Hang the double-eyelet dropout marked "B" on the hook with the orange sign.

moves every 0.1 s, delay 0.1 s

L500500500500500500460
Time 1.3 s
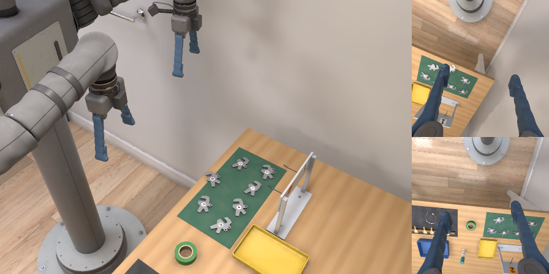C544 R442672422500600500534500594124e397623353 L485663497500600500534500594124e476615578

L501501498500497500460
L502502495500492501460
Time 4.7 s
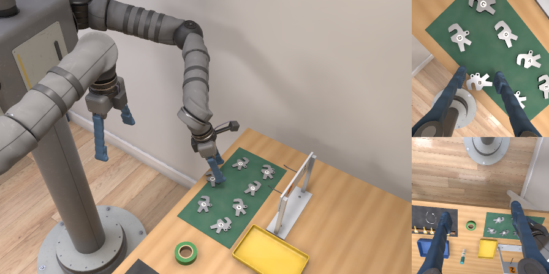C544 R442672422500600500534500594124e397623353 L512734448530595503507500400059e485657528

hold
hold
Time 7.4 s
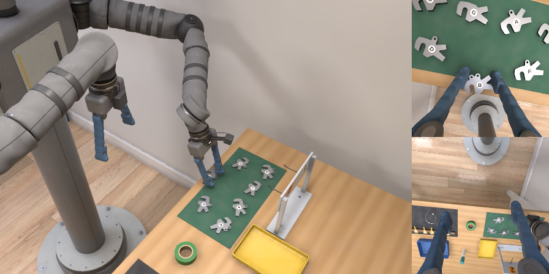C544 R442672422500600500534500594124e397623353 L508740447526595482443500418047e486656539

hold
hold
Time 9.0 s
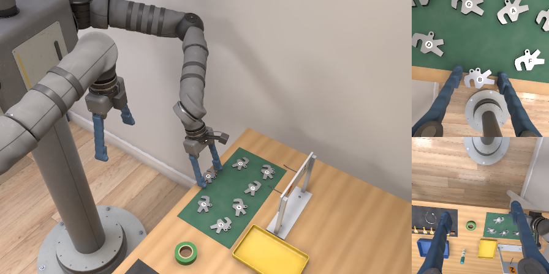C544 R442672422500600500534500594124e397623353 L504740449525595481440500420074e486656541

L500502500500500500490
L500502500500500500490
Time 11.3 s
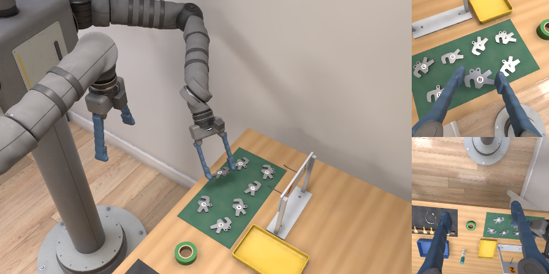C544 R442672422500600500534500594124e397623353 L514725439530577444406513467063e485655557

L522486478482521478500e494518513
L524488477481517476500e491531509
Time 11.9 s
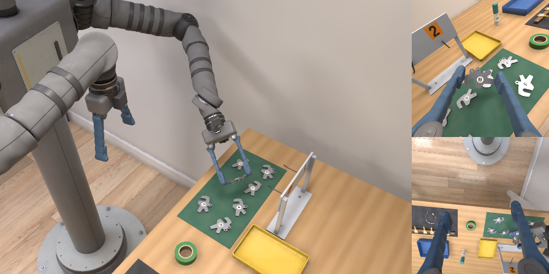C544 R442672422500600500534500594124e397623353 L525718427537543417413546485063e477676559

L518497490490492481500e433604474
L519499493491490483500e423597459
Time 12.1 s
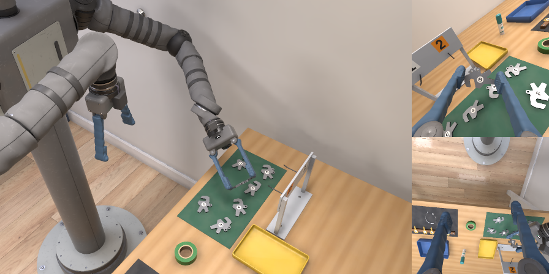C544 R442672422500600500534500594124e397623353 L527717423543532416419556480063e468693555

L521501493492487482500e414588441
L520502493493485481500e413571430
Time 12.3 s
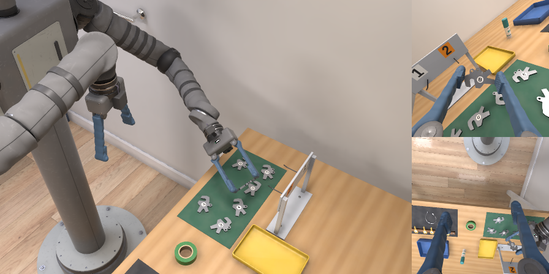C544 R442672422500600500534500594124e397623353 L531716422549523416426562474063e456707547

L517504494494485482500e423550431
L514505496496486485500e440531441
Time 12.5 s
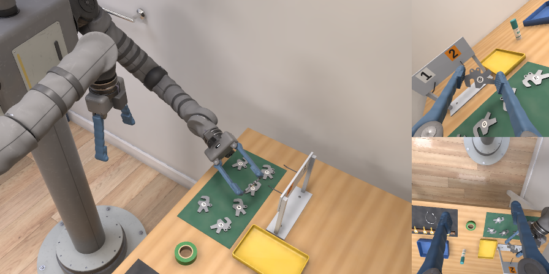C544 R442672422500600500534500594124e397623353 L535715420560512421439570464063e443717536

L510504496497489489500e459517455
L506503496498492493500e473508468
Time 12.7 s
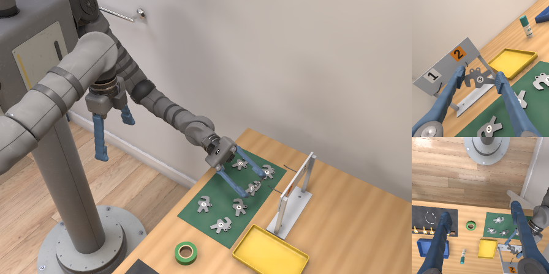C544 R442672422500600500534500594124e397623353 L536716420564507424445573460063e436720528

hold
hold
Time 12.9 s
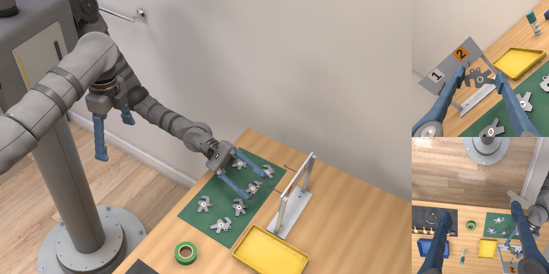C544 R442672422500600500534500594124e397623353 L537716419568504426450575457063e433721525

hold
hold
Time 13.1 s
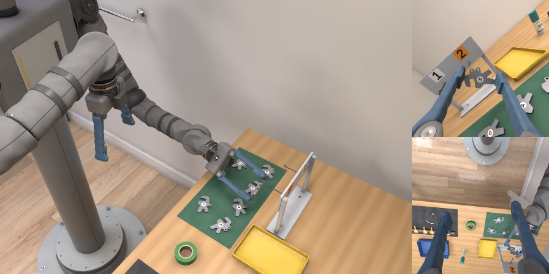C544 R442672422500600500534500594124e397623353 L537717419568503427450575457063e433721524

L501496499
L503493499
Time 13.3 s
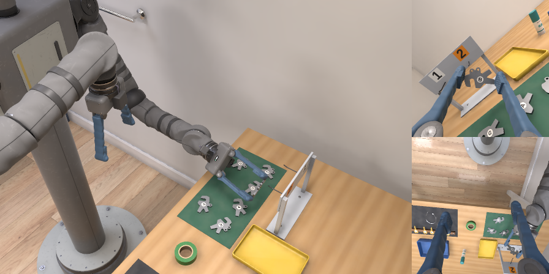C544 R442672422500600500534500594124e397623353 L537717419569503427450575457063e432721524

L505491498e501498493
L506493497e501498491
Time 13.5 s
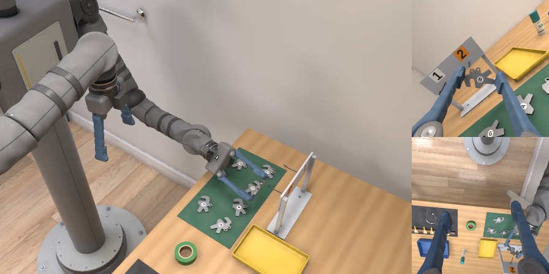C544 R442672422500600500534500594124e397623353 L538715419569503427450575456063e433721523

L506496496
L506499495
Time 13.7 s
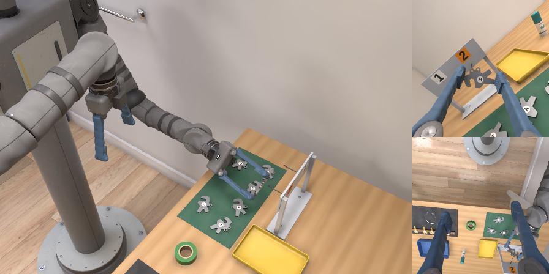C544 R442672422500600500534500594124e397623353 L539714418569503427450575456063e433720521

L506501496
L505500496e502498494
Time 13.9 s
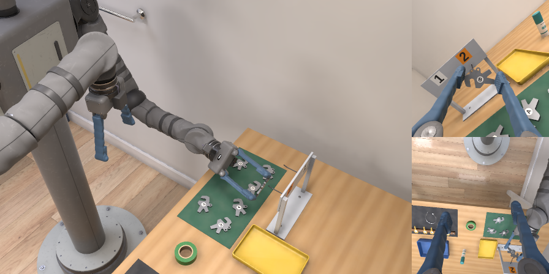C544 R442672422500600500534500594124e397623353 L540714417569503427450575456063e434720521

hold
hold
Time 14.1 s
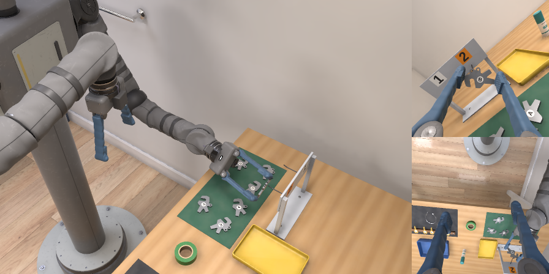C544 R442672422500600500534500594124e397623353 L541714417569503427450575456063e434719520

hold
hold
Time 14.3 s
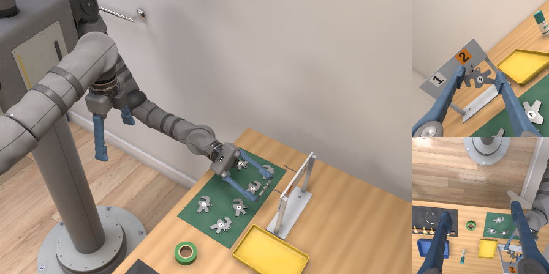C544 R442672422500600500534500594124e397623353 L541714416569503427450575456063e434719519

L500501500500500499490
L501501499
Le499500496
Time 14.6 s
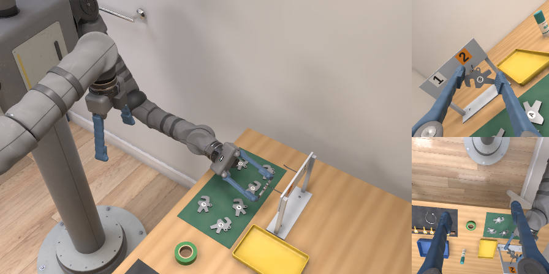C544 R442672422500600500534500594124e397623353 L541714416569503427451575456063e434719520

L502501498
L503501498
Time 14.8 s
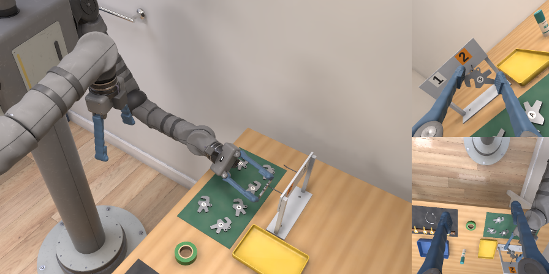C544 R442672422500600500534500594124e397623353 L541714416569502427451575456063e434719519

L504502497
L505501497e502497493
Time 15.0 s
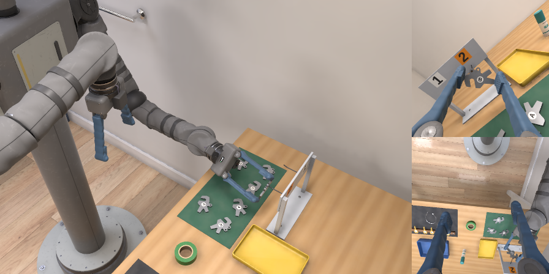C544 R442672422500600500534500594124e397623353 L542715416569503427451575456063e435719518

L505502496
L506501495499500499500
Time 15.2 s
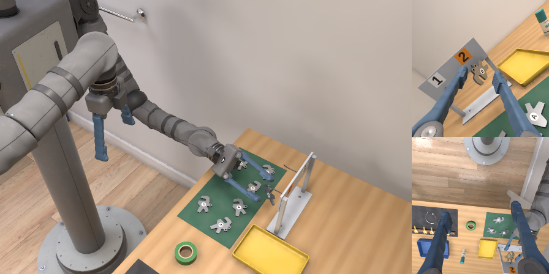C544 R442672422500600500534500594124e397623353 L543715415569502427451576456054e435718517

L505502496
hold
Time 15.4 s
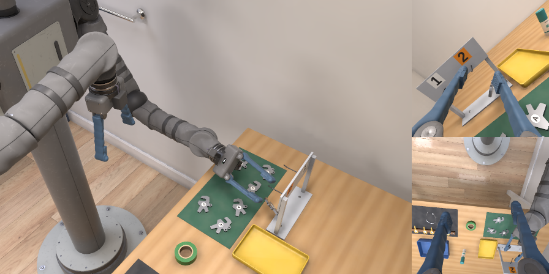C544 R442672422500600500534500594124e397623353 L544715414569502427452576456054e436718517

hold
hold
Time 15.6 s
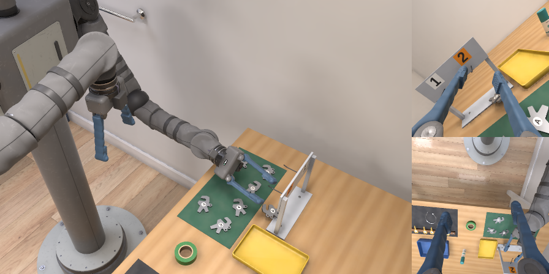C544 R442672422500600500534500594124e397623353 L544715414569501427452576456054e437717517

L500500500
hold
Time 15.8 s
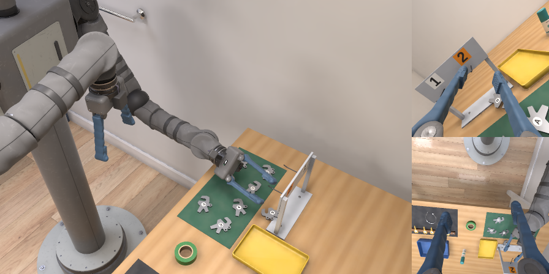C544 R442672422500600500534500594124e397623353 L544715414569501427452576456054e437717517

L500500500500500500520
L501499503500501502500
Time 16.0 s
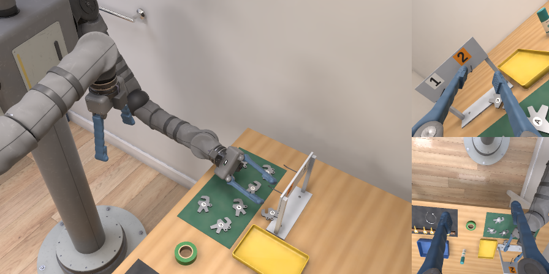C544 R442672422500600500534500594124e397623353 L544715414569501427452576456054e437717517

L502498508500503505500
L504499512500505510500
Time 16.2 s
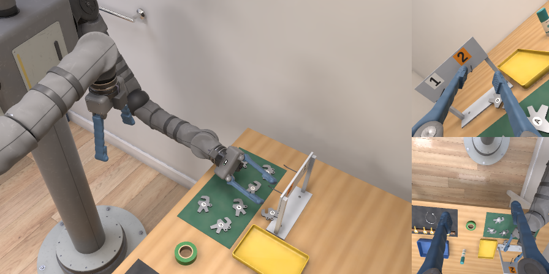C544 R442672422500600500534500594124e397623353 L544715415568502427450575456072e437717518

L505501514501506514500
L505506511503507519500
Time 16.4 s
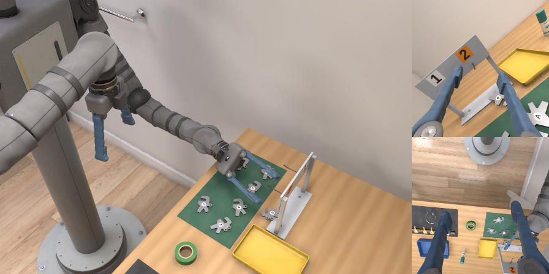C544 R442672422500600500534500594124e397623353 L545715417565507424443571458074e439717521

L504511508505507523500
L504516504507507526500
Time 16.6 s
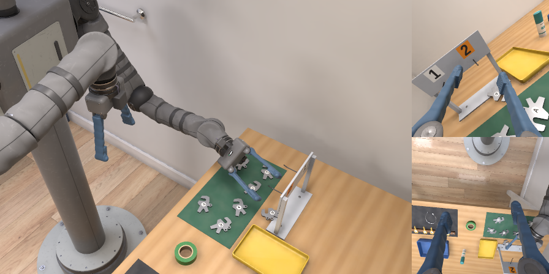C544 R442672422500600500534500594124e397623353 L546717419560517422433564462074e442716522

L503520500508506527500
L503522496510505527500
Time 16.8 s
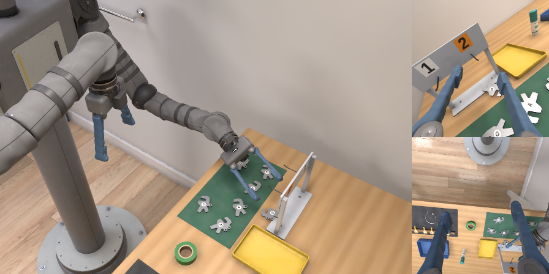C544 R442672422500600500534500594124e397623353 L546720419554529421423554467074e447713522

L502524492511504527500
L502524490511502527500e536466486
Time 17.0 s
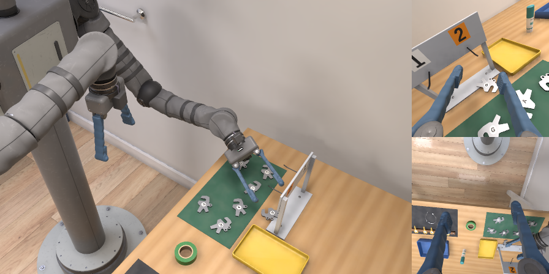C544 R442672422500600500534500594124e397623353 L547724418546541421414543472074e452709521

L503524488512501526500e539459485
L503521489511499524500e538455484
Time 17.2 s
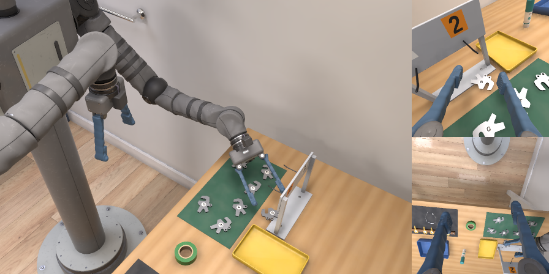C544 R442672422500600500534500594124e397623353 L547729415537555425407528475074e458703518

L504518490511498521500e534454481
L504514492509498518500e527457480
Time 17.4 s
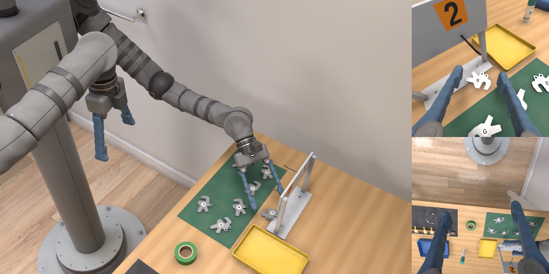C544 R442672422500600500534500594124e397623353 L548731414532561428405520476074e464695516

L505510493508498515500
L504507495506498511500
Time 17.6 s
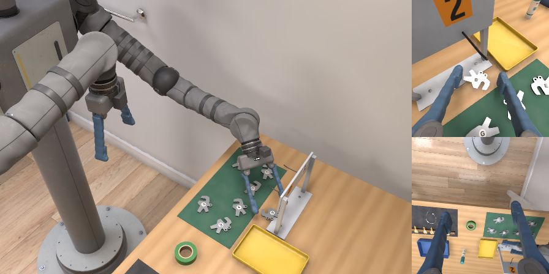C544 R442672422500600500534500594124e397623353 L549733413526567431404512475074e468688512

L503504496504498508500
L501503498
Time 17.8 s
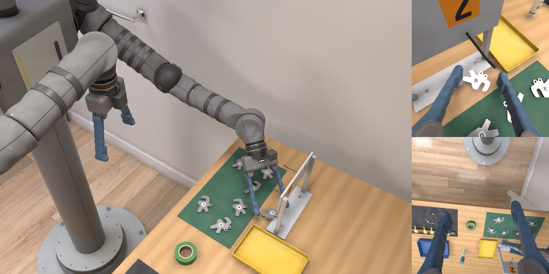C544 R442672422500600500534500594124e397623353 L549734412523571433404508474074e469684508

hold
hold
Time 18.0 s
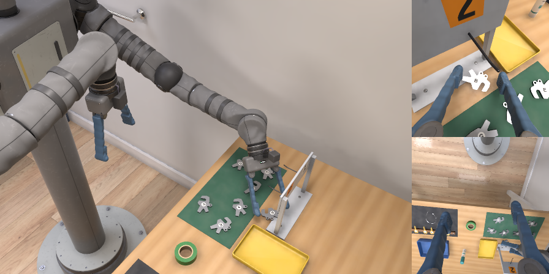C544 R442672422500600500534500594124e397623353 L549735411523571434404506474074e470682507

L500500500501500500500
hold
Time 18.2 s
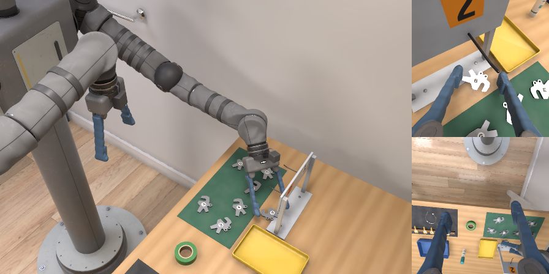C544 R442672422500600500534500594124e397623353 L549735411523571434404506474074e470682507

hold
L502502500
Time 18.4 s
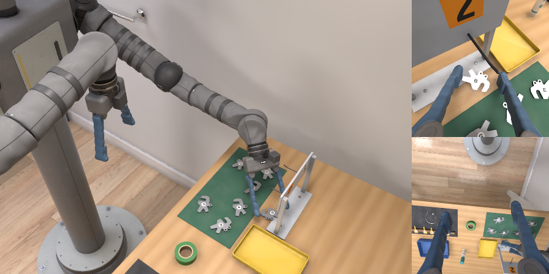C544 R442672422500600500534500594124e397623353 L549735411523572434404507474074e470682507

L504504501
L505507501500501500500
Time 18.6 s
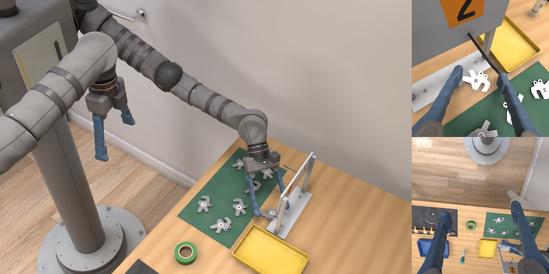C544 R442672422500600500534500594124e397623353 L550735411523572434404507474074e470681506

L505509501
L503509500
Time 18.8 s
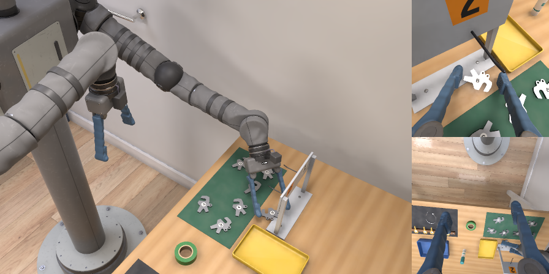C544 R442672422500600500534500594124e397623353 L551737412522572434403506475074e470680505

L501507500
L501506500
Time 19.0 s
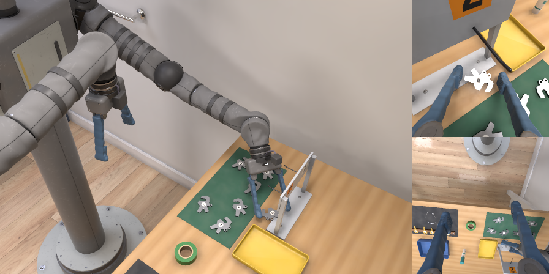C544 R442672422500600500534500594124e397623353 L551738412522572434403506475074e470679504

hold
L500503500
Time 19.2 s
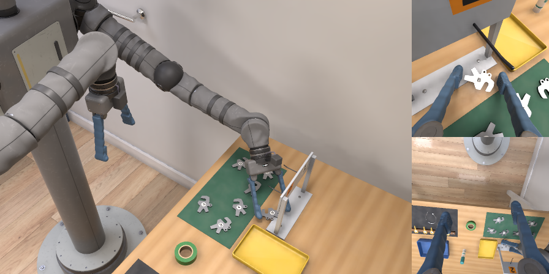C544 R442672422500600500534500594124e397623353 L551739412522572434403506475074e470679503

hold
L500502500500500500487
hold
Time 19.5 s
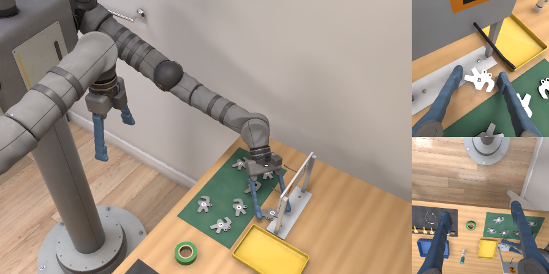C544 R442672422500600500534500594124e397623353 L551739412522572434403506475073e470679503

hold
hold
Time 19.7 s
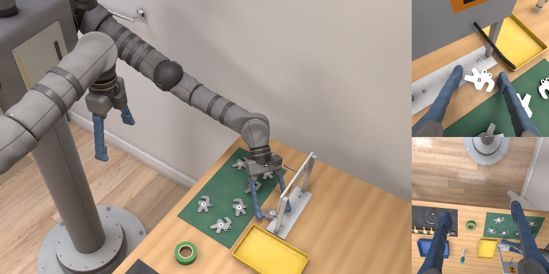C544 R442672422500600500534500594124e397623353 L551739412522572434403506475073e470678503

hold
hold
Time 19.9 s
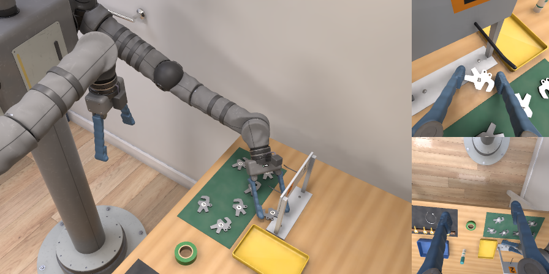C544 R442672422500600500534500594124e397623353 L551739412522572434403506475063e470678503

L499501500
L499500500500497500500
L500499500500494501500
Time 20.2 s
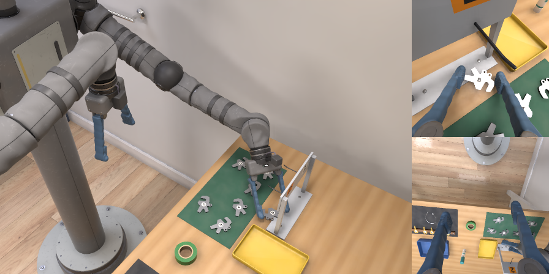C544 R442672422500600500534500594124e397623353 L551739412522572434403506475063e470679503

L501499501499489501500
L501500501499484501500e496520517
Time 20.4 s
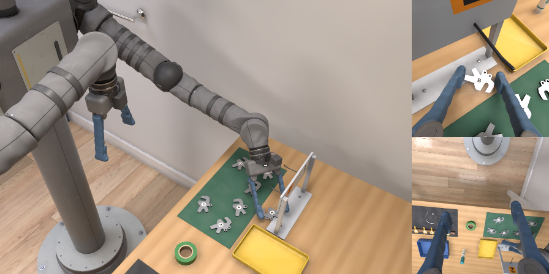C544 R442672422500600500534500594124e397623353 L551738412524572435404506471062e469681505

L501501502498480501500e496521520
L501501501497478501500e496517518
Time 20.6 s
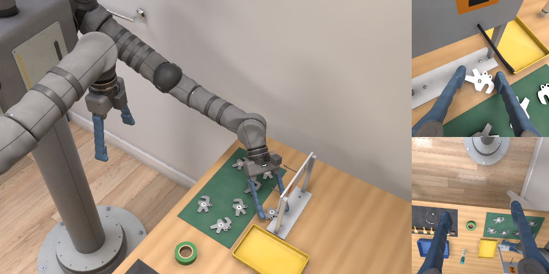C544 R442672422500600500534500594124e397623353 L552738412530572437408505462061e469685508

L501501501497477501497e496514513
L501500501497476500500e497510509
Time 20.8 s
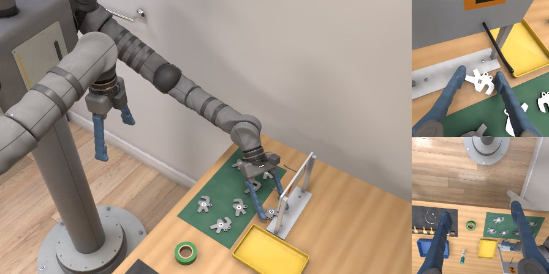C544 R442672422500600500534500594124e397623353 L552738412537571440413504450061e468687510

L501500501497477500500e500504507
L500500500497483500500e502500504
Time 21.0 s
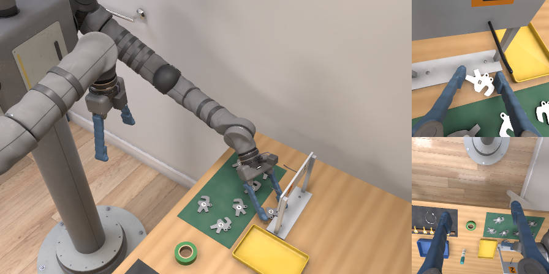C544 R442672422500600500534500594124e397623353 L552738413545570445421503439058e468689512

Le502498502
hold
